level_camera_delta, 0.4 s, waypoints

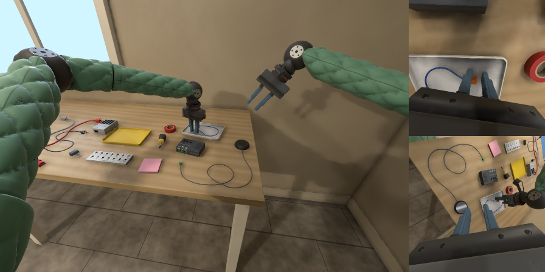R 190 245 621, -57 82 3, -77 -55 33, 29. L -53 451 777, 0 100 0, -85 0 53, 22. Camera 467, 0 53 85, 100 0 0

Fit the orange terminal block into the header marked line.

R500500500 L500500500500500500478
